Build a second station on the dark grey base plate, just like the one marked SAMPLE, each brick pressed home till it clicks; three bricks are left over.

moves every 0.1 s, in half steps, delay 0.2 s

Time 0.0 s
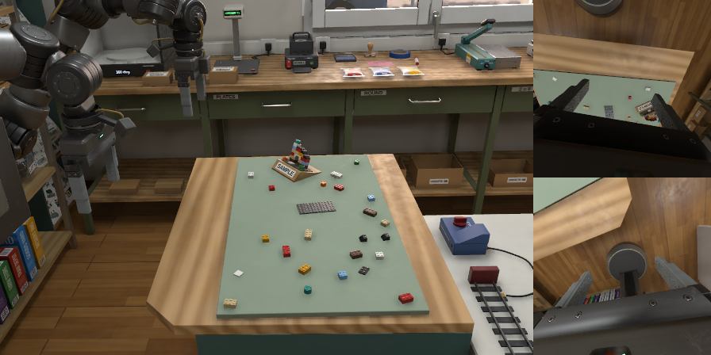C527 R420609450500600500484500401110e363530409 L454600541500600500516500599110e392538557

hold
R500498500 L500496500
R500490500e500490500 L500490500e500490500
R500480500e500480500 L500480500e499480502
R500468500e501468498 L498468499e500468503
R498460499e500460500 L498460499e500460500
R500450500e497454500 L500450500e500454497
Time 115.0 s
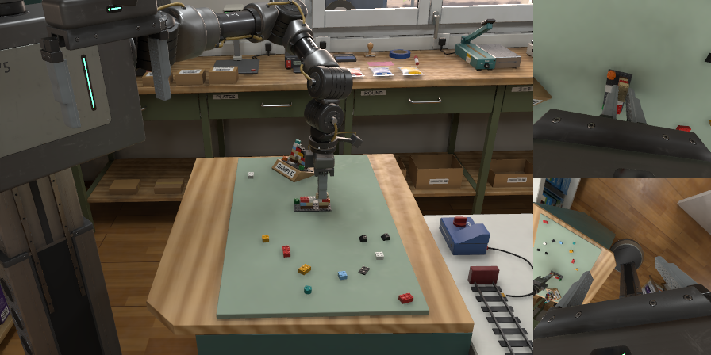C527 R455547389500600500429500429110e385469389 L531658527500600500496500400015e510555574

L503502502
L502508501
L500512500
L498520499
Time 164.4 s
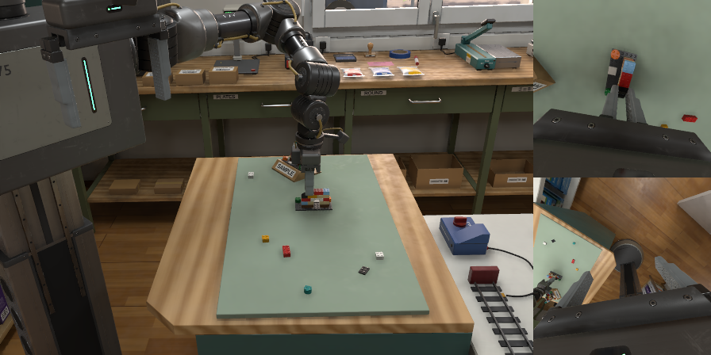C527 R455547389500600500429500429110e385470390 L523655528500600500496500400015e506555578

L500502497
L500506497
L500512500
L500518500
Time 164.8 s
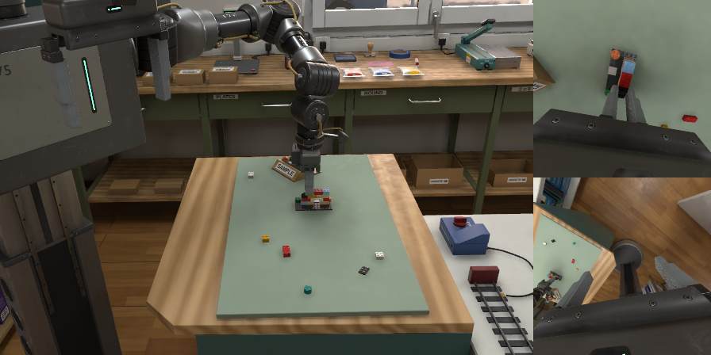C527 R455547389500600500429500429110e385470390 L523655529500600500496500400015e506555578

L500522500
L500524500499500502500
L500524500498500506500
hold
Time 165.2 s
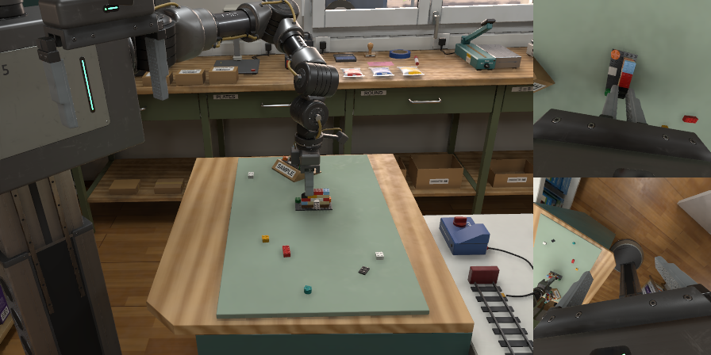C527 R454547389500600500429500429110e385470390 L523656529501600500497500400015e506555578

hold
hold
L500512500500500503500
L500502500500500500515
L499500502500500500507
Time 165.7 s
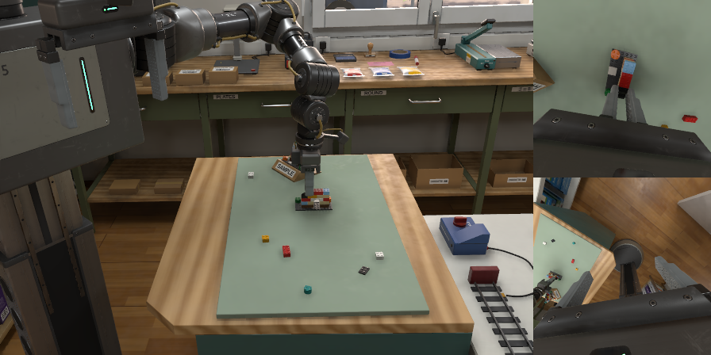C527 R454547389500600500429500429110e385470390 L523656529500600500497500400015e506555578

hold
hold
hold
hold
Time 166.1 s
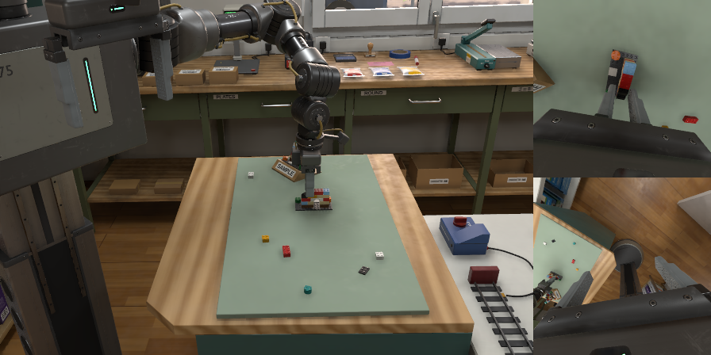C527 R455547389500600500429500429110e385470390 L523656529500600500497500400022e506555578

L501498498
L503482500e491502506
L501466498500500500506e487502510
L506464489
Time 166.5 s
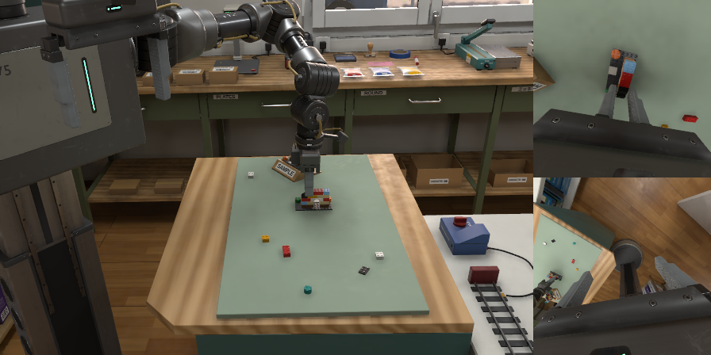C527 R455547389500600500429500429110e385470390 L523655529500600500497500400022e506555578

L511472476
L526486455
L543496432
L559502407
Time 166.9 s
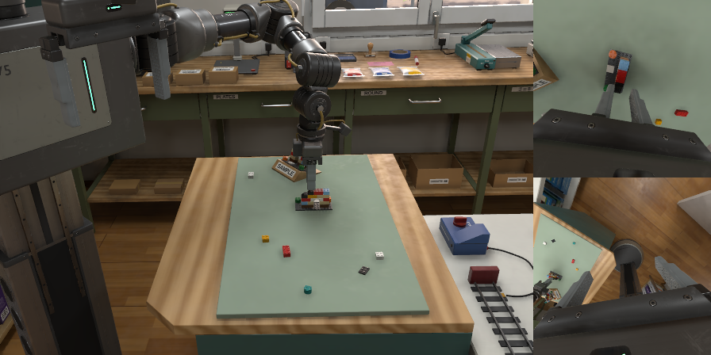C527 R454547389500600500429500429110e385470390 L525649526500600500497500400028e506555578

L569502387
L574506376e583500375
L574516376e573500367
L575526374e562506362
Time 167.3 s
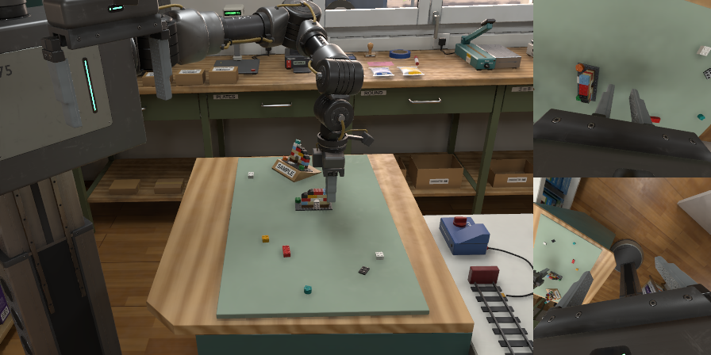C527 R455547389500600500429500429110e385470390 L536649507499600500497500400028e519556563

L571538381e547518368
Re499500502 L564542393e535522379
L553538415e522522397
L537530440
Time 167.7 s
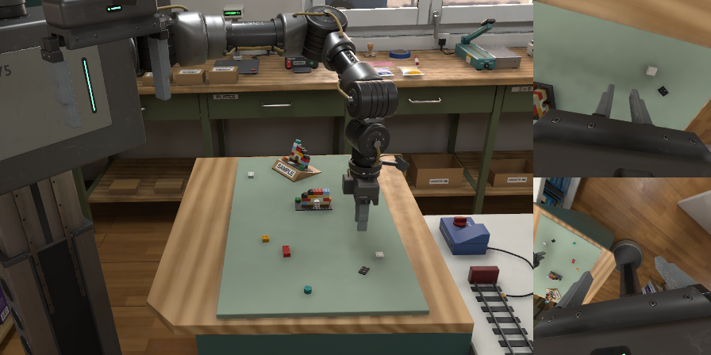C527 R455547389500600500429500429110e385470390 L550655483499600500497500400028e531557536

L521524465
L510514487
L505506496
hold
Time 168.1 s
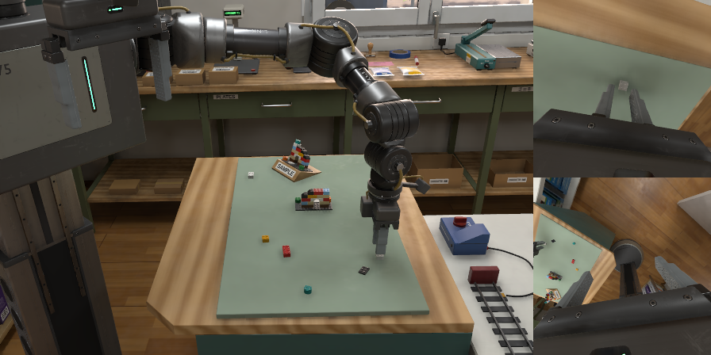C527 R455547389500600500429500429110e385469390 L557661472499600500497500400028e534561520

hold
hold
hold
hold
hold
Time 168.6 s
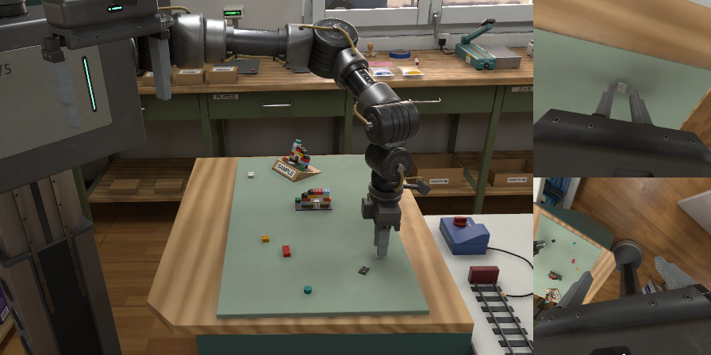C527 R455547389500600500429500429110e385469390 L557661472500600500497500400028e534561519

L499508502500498500500
L497516500
L498522499
L501518498
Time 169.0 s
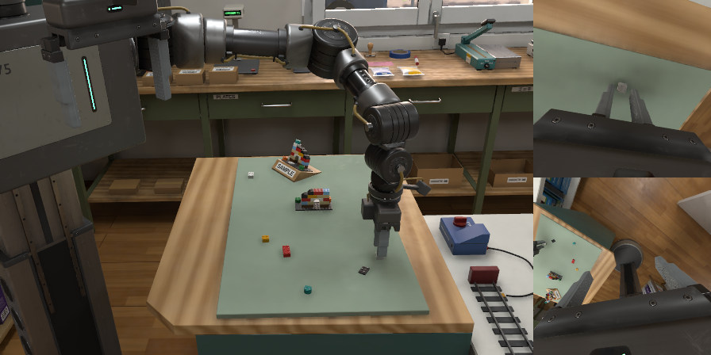C527 R455547389500600500429500429110e385469390 L557662472500600500497500400028e534562519

L500512500
L500506500500500500479
hold
hold
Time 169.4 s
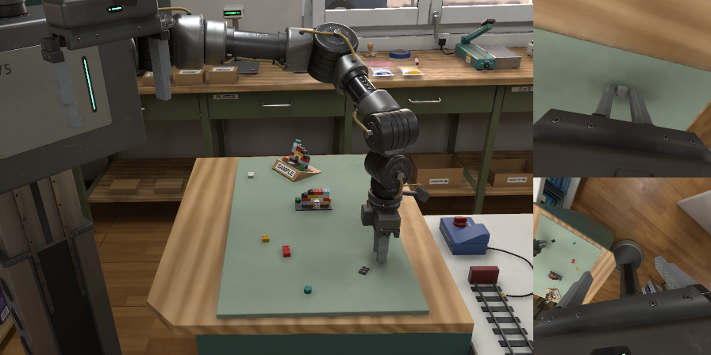C527 R455547389500600500429500429110e385469390 L557666472500600500497500400028e534564518

L499500502
hold
hold
L498496499
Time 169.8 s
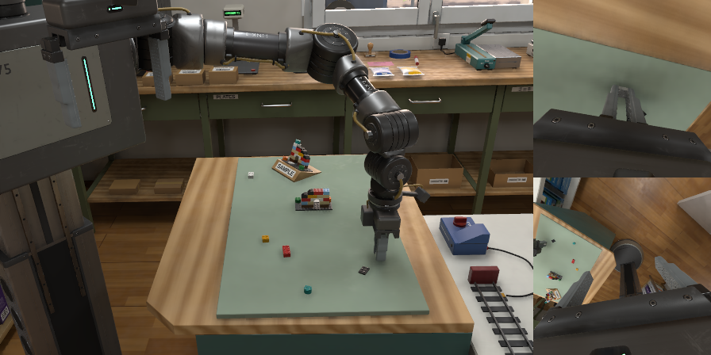C527 R455547389500600500429500429110e385469390 L557666472500600500497500400015e534564518

L498480503
L496458509
L488436526
L479426549
L466432579500500500500
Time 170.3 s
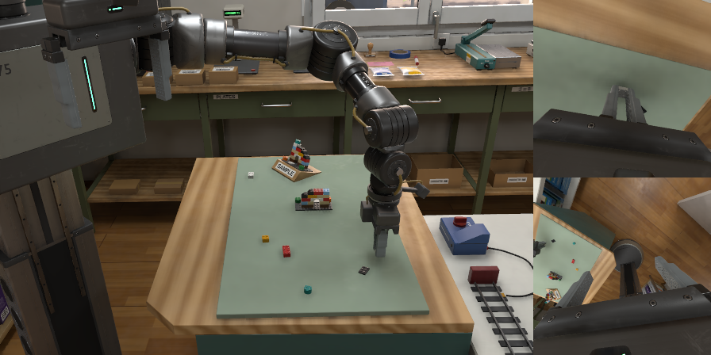C527 R455547389500600500429500429110e385469390 L557662473500600500498500400015e534562520

L456448604
L447470622
L444486633
L442498636
